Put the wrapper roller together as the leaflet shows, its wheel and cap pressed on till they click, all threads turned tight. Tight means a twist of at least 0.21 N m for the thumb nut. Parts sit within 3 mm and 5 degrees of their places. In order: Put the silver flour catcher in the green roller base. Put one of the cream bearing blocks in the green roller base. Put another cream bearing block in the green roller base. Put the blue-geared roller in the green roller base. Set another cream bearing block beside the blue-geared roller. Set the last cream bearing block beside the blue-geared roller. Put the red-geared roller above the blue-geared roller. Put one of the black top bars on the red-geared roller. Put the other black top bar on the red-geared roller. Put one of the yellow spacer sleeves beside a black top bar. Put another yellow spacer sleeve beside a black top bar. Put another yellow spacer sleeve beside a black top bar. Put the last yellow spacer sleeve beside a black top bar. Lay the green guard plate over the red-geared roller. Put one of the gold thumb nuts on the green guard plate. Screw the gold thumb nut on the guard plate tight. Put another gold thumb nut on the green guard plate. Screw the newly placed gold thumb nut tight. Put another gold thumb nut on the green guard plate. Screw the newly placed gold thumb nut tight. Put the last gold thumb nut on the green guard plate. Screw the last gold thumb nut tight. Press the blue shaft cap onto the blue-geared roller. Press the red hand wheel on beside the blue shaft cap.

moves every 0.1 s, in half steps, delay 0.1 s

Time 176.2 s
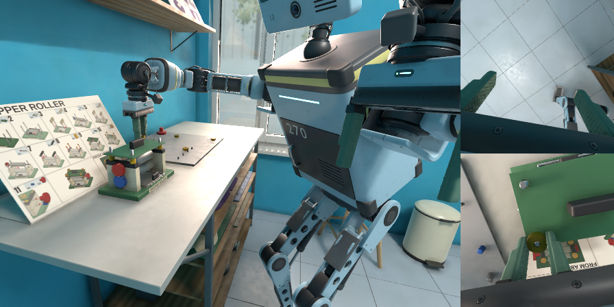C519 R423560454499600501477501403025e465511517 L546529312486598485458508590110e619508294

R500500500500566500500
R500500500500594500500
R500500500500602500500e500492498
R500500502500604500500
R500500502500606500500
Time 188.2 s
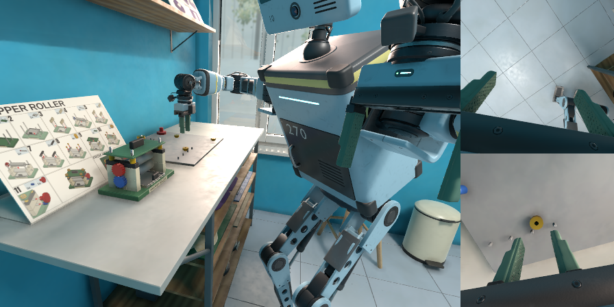C519 R450570519500600501533499594038e511515565 L546529312486598485458508590110e619508294

R500576496
R500570498500502500500
R502556500
R502532500
R500512500
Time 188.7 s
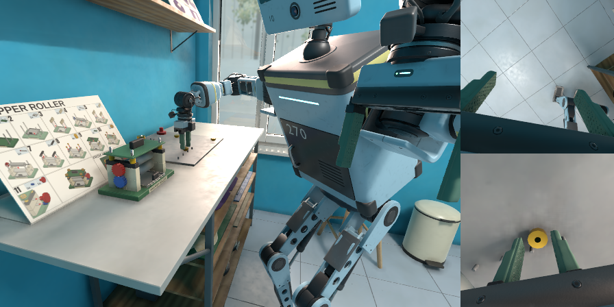C519 R451588518501600501536499593038e509515564 L546529312486598485458508590110e619508294

hold
hold
R500498500498500500462
hold
hold
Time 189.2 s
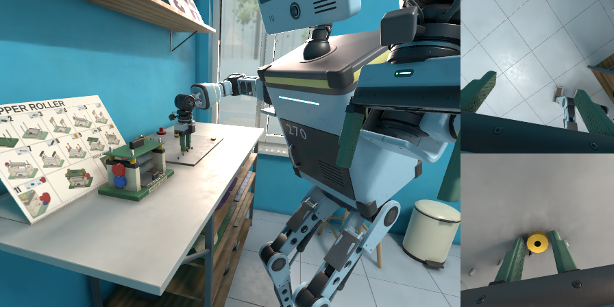C519 R451589518500600501536499593028e509516564 L546529312486598485458508590110e619508294

hold
R500496500
R500474500
R500448498
R497426492
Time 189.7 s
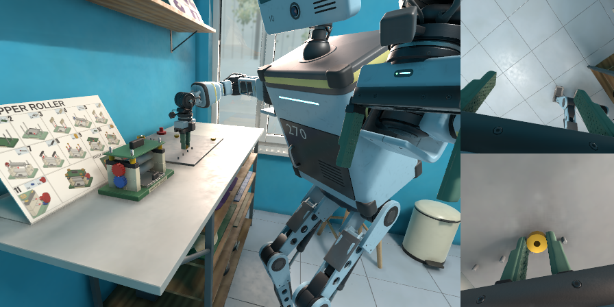C519 R451586518500600500536500593026e509515564 L546529312486598485458508590110e619508294

R495416484502498500500
R489428467502486500500
R483448447500472498500
R475462432500464498500
R473470426500462500500e434494460
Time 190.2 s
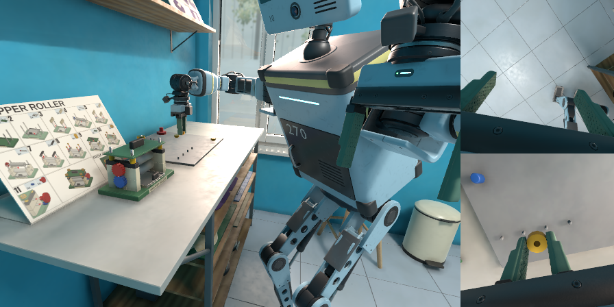C519 R447567509501600501522499597026e504515562 L546529312486598484458508590110e619508294

R473472422500462500500e436488458
R472472420500464500500e437484452 Le502498502
R472472420500464500500
R473470422498462502500
R473472422498462502500
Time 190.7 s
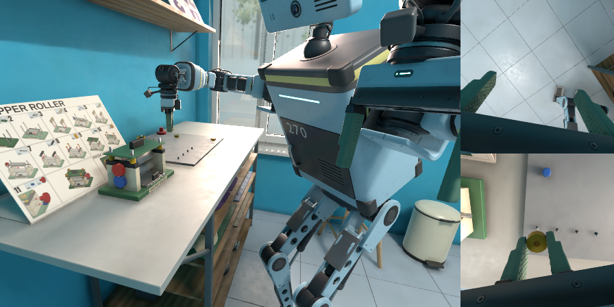C519 R439560488501600501487499599026e487512550 L546529312486598485458508590110e619507294

R473472422500462500500
R472472420500462500500
R473472422500464500500e455478432
R473472422500464500500
R473470422500462502500
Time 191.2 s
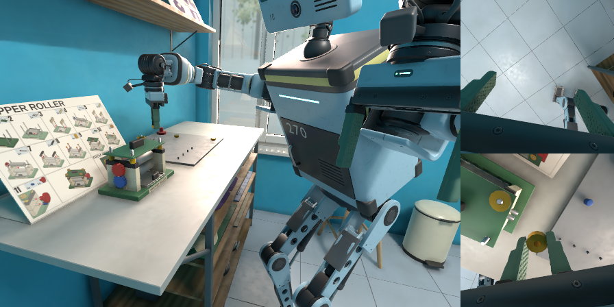C519 R431552467500600501453499588026e473508532 L546529312486598484458508590110e619507294

R475472422500462500500
R473472422500464500500
R473474426498464500500
R475478432498462502500
R478480438500462502500
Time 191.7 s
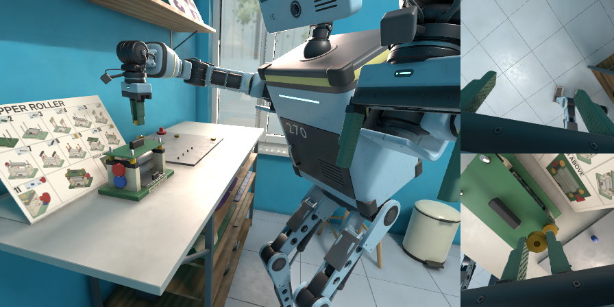C519 R423545446501600501425500566026e464504511 L546529312486598484458508590110e619507294

R480482438500464500500
R477484430500468500500
R473486424500472502500
R471490422500472502500
R473498426500470502500
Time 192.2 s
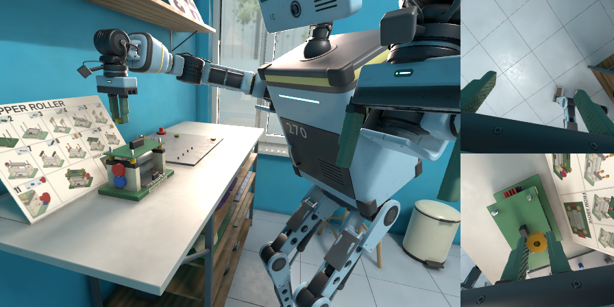C519 R416540427500600501408500540026e461501490 L546529312486598484458508590110e619507294

R483514449500478502500
R492528475500490500500
R495522492498496500500
hold
hold
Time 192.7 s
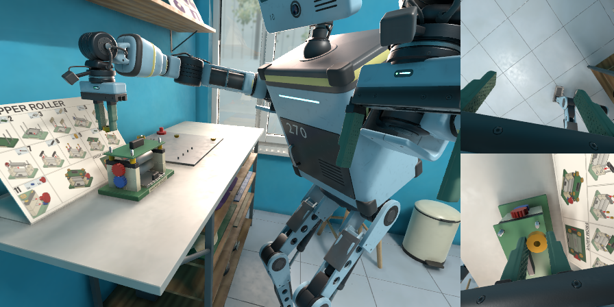C519 R413544418500600501404500526026e462502475 L546529312486598485458508590110e619507294

hold
R500514502
R500530504
R500536504
R502532500
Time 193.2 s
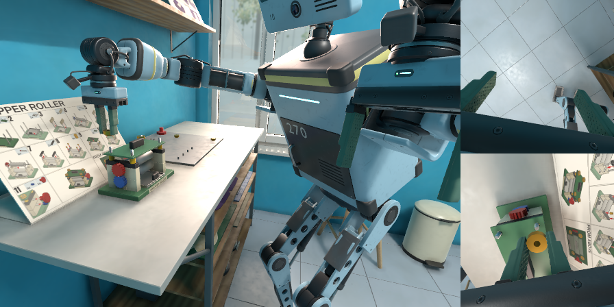C519 R413547418499600501404499526026e461503476 L546529312486598485458508590110e619507294

R502528498
R500528500
R500524502
R500518500
R500514500
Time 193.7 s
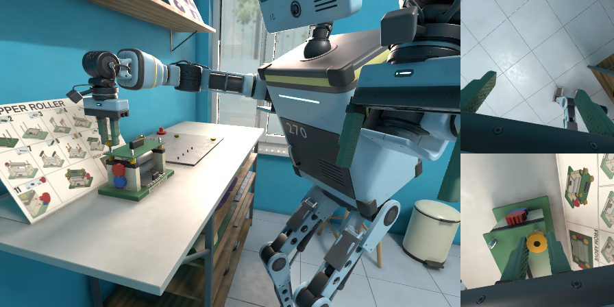C519 R413555418500600501404499526026e461507478 L546529312486598485458508590110e619507294

R500516500
R500514500
R500512500502508500500
R500506500500544500500
R502502500500584500500
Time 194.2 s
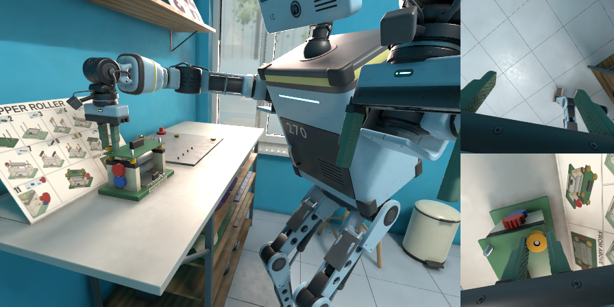C519 R413559418500600501406499533025e461509478 L546529312486598485458508590110e619507294

R500502500500602500500
R500500498500606500500
R500500498500606500500
R500500498500606500500e502492502
R500500500500606500500
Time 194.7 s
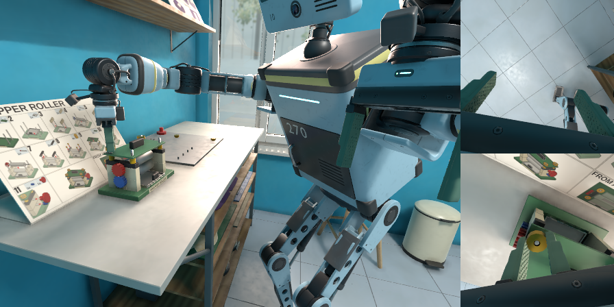C519 R413559418500600501472499596025e461510477 L546529312486598485458508590110e619507294

R498500500500606502500
R498500500500606502500
R498500500500606500500
R498500500500606500500
R498500500500606502500
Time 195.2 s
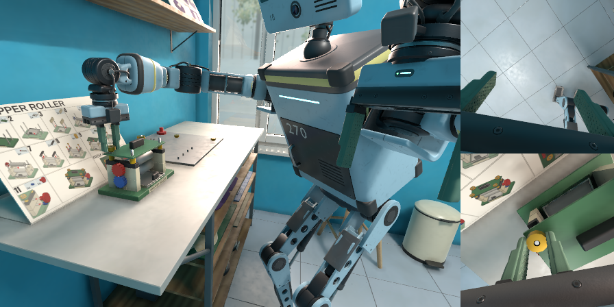C519 R413559417501600501566499575025e461509477 L546529312486598485458508590110e619508294

R498500502500606502500
R498500502500606502500
R498500502500606502500
R498500502500600500500
R498500502500562500500
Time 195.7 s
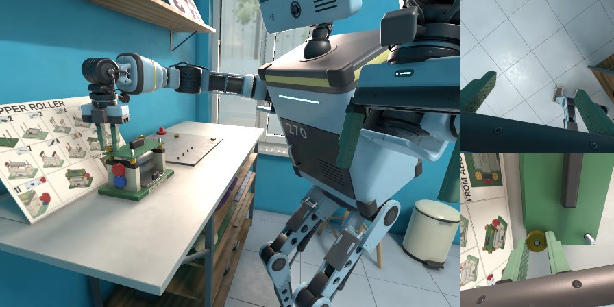C519 R413559417500600501599500486025e461509477 L546529312486598485458508590110e619508294

hold
hold
hold
R500500502502500502510
R500500502502500502509
R500500502500500500500
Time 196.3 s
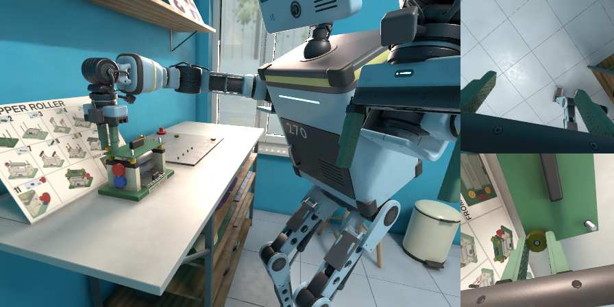C519 R413559417500600501595500468028e461509476 L546529312486598485458508590110e619508294

hold
R500500500500476500500
R500500500500434500500
R500500500500404500500
R500500500500396500500
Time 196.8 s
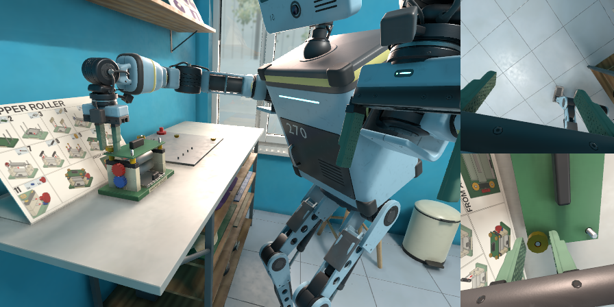C519 R413559418500600501599500490034e461509477 L546529312486598485458508590110e619508294

R500500500500396500500
R500500500500396500500
R500500502500396500500
R500500502500396500500
R500500500500396500500
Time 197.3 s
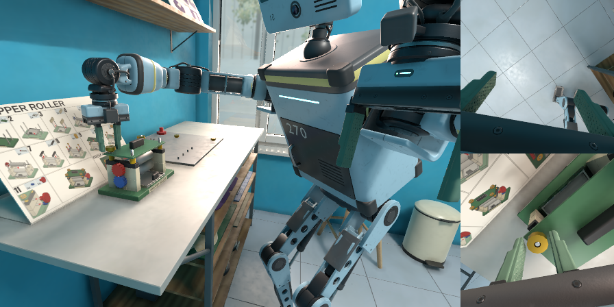C519 R413559418500600501564499577034e461509477 L546529312486598485458508590110e619508294

R500500500500396500500
R500500500500396500500
R500498500500396500500
R500498500500396500500
R500500500500396500500
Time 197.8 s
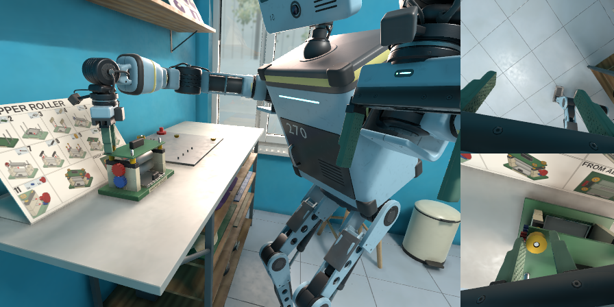C519 R413559418500600501471499596034e461510477 L546529312486598485458508590110e619508294

R500500500500396500500
R500500500500396500500
R500500500500396500500
R500500500500398500500
R500500500500398500500e500490500
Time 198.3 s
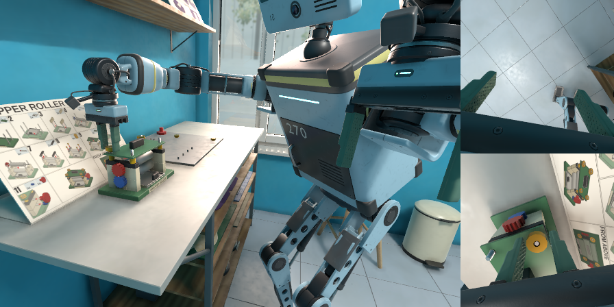C519 R413559418500600501404500529034e461510477 L546529312486598485458508590110e619508294

R500500500500396500500
R500500500500396500500
R500502500500396500500
R500500500500396500500
R500500500502396500500
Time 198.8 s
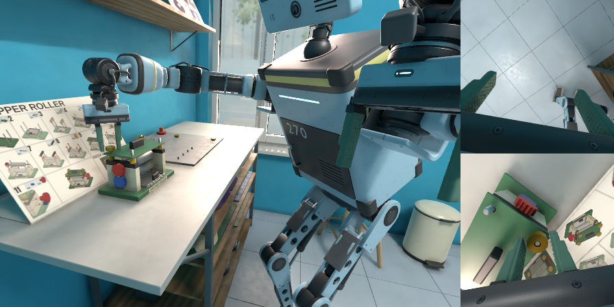C519 R413559418500600501422500437034e461509477 L546529312486598485458508590110e619508294

R500500500502396500500
R500500500500396500500
R500500500500396500500
R500500500500396500500
R500500500500420498500
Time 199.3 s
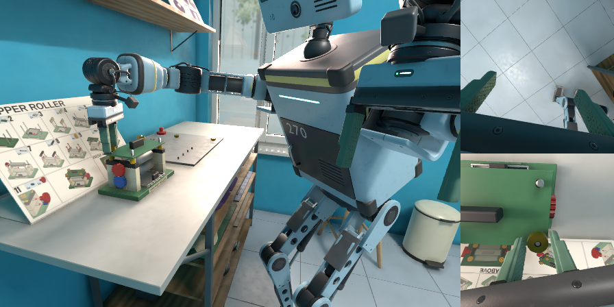C519 R413559418500600501509501400034e461509477 L546529312486598485458508590110e619508294

R500500500500462500500
R500500500500490500500
hold
R500500500500500500466
hold
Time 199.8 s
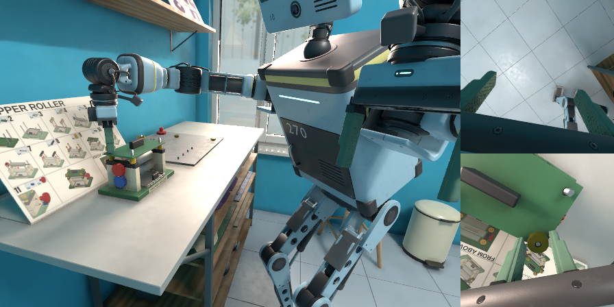C519 R413559418500600501545501411034e461509477 L546529312486598485458508590110e619508294

hold
hold
R498500500500524500500
R498500500500566500500
R498500500500594500500
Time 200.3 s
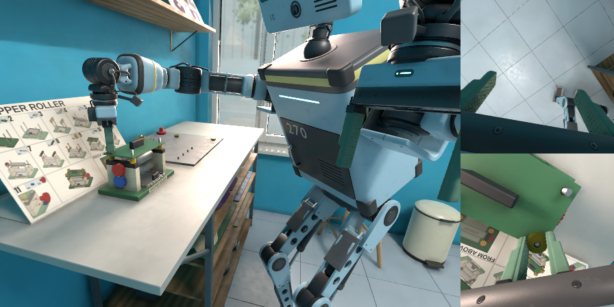C519 R413559418500600501539501408025e461510477 L546529312486598485458508590110e619508294

R498500500500604500500
R498500500500606500500
R498500502500606500500
R498500502500606500500
R498500502500604500500
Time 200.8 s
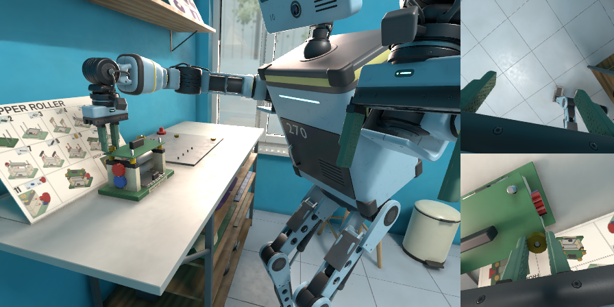C519 R413559418500600501448501414025e461510477 L546529312486598485458508590110e619508294

R498500502500604500500
R498500502500606500500
R500500502500606500500
R500500502500606500500e498492498
R500500502500606500500
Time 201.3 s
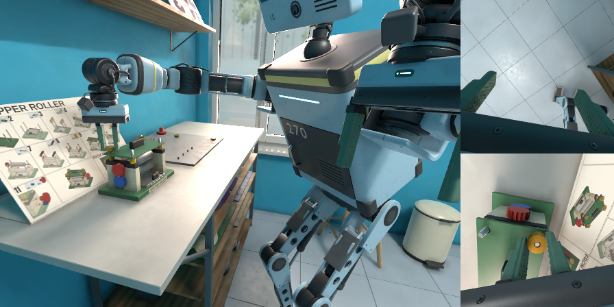C519 R413559418500600501400500495025e461510477 L546529312486598485458508590110e619508294

R500500502500606500500
R500500502500604500500
R500500502500604500500
R500500502500604500500
R500500502502604500500
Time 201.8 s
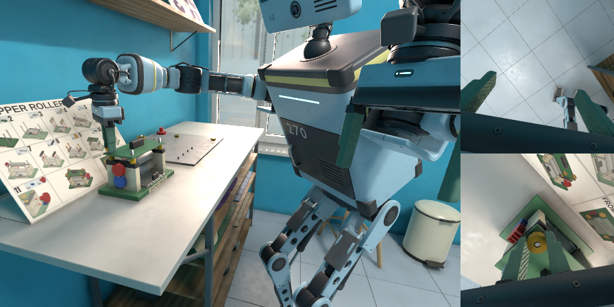C519 R413559418500600501441500581025e461509477 L546529312486598485458508590110e619508294

R500500502502604500500
R500500502500604500500
R500500502500606500500
R500500502502604500500
R500500500500604500500
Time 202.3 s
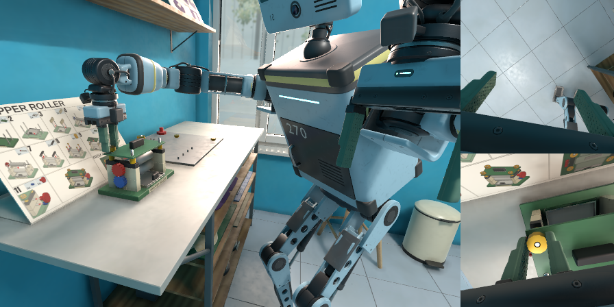C519 R413559418500600501535499594025e461509477 L546529312486598485458508590110e619508294

R500500500500604500500
R500500500500604500500
R500500500500604500500
R500500500500606500500
R500500500500606500500
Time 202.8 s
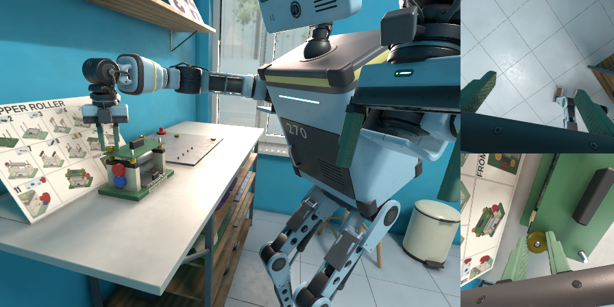C519 R413559418500600501597500523025e461509477 L546529312486598485458508590110e619508294

R500500500500580500500e500492500
R500500500500538500500
R500500500500510500500
hold
hold
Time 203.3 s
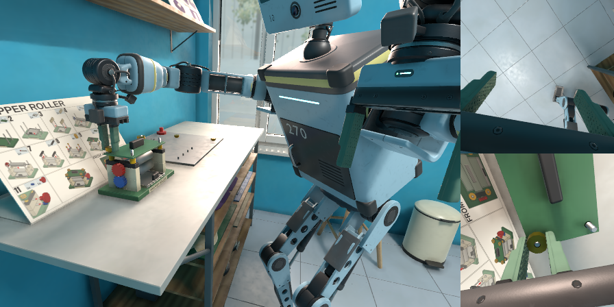C519 R413559418500600501594500467025e461508477 L546529312486598485458508590110e619508294

R500500500500500500510
R500500500500500500509
hold
hold
R500500500500476500500
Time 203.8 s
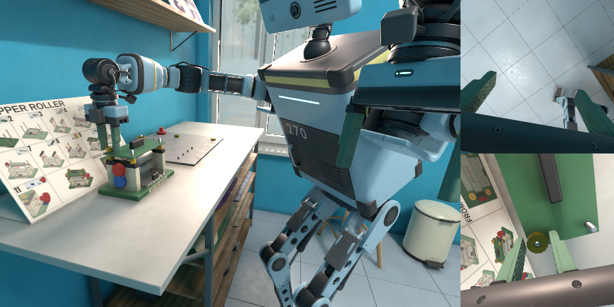C519 R413559418500600501594500467034e461508477 L546529312486598485458508590110e619508294

R500500500500434500500
R500500500500406500500
R500500500500398500500
R500500500502396500500
R500500500502396500500
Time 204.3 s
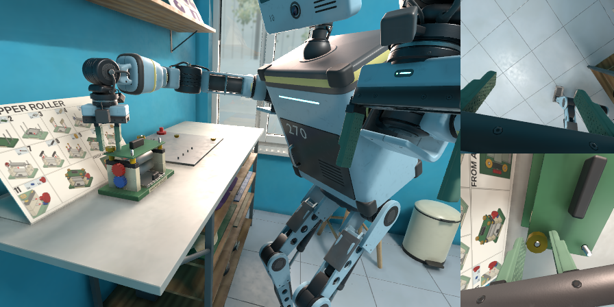C519 R413559418500600501596500528034e461509477 L546529312486598485458508590110e619508294

R500500500500396500500
R500500500500396500500
R500500500500396500500
R500500500500396500500
R500500500500396500500
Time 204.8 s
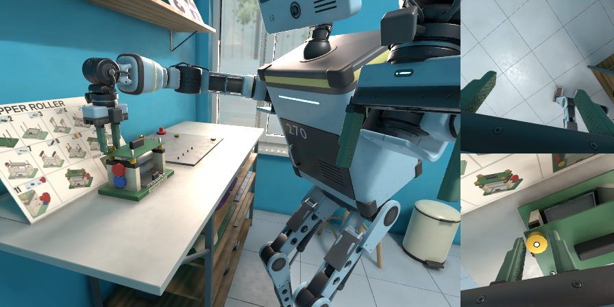C519 R413559418500600501530499595034e461509477 L546529312486598485458508590110e619508294

R500500500500396498500
R500500500500396498500
R500500500500396500500
R500500500500396500500
R498500500500396500500
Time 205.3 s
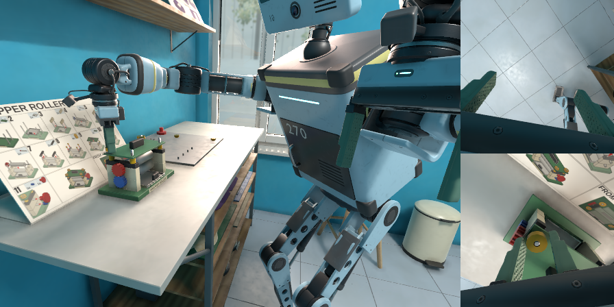C519 R413559418500600501438499578034e461510477 L546529312486598485458508590110e619508294

R500500500500396500500
R500500500500396500500
R500500500500396500500
R500500500500396500500
R500500500500396500500
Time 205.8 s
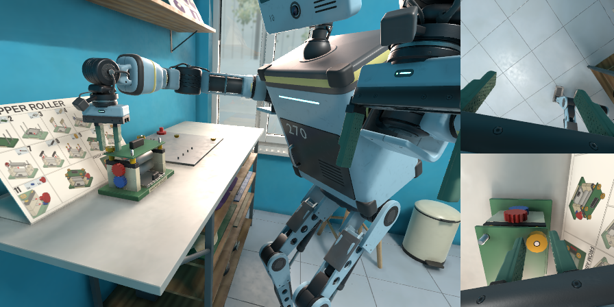C519 R413559418500600501400500491034e461510477 L546529312486598485458508590110e619508294

R500500500500396500500
R500500500500398498500
R500500500500396498500
R500500500500396500500e500492500
R500500500500396500500
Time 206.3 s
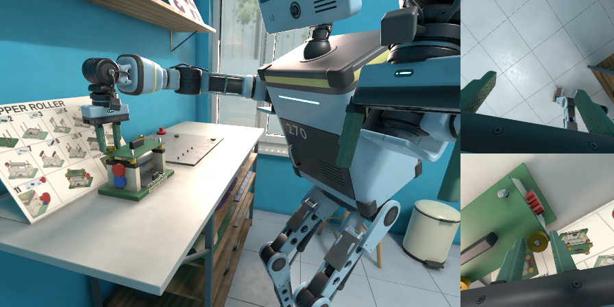C519 R413559418500600501451501413034e461510477 L546529312486598485458508590110e619508294

R500498500500396500500
R500502500500396500500
R500502500500420500500
R500500500500462500500
hold
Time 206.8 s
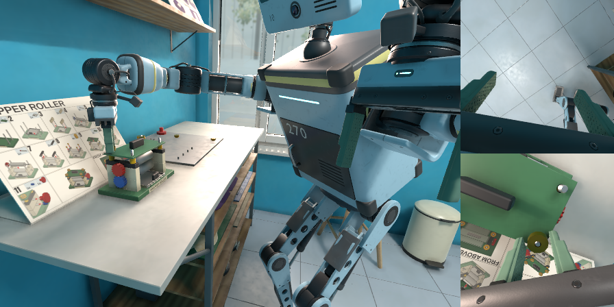C519 R413559418500600501540501408034e461510477 L546529312486598485458508590110e619508294

hold
R500500500500500500466
hold
hold
hold
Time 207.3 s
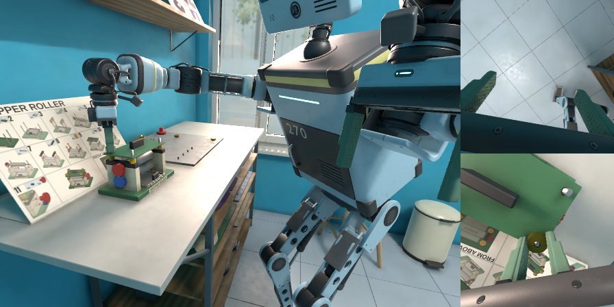C519 R413559418500600501544501410025e461510477 L546529312486598485458508590110e619508294

R498500500502524500500
R498500500500566500500
R498500500500594502500
R498500500500604502500
R498500502500604502500
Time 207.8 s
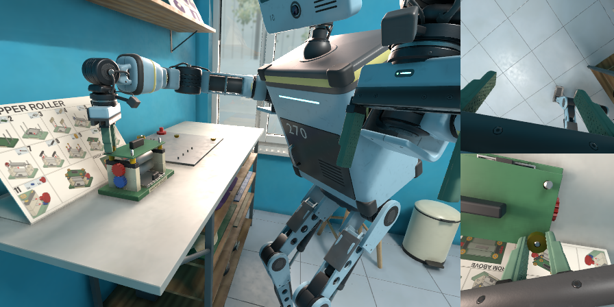C519 R413559418500600501503501400025e461510477 L546529312486598485458508590110e619508294

R498500502500604502500
R498500502500604502500
R498500502500604500500
R498500502502604500500
R498500502502604500500
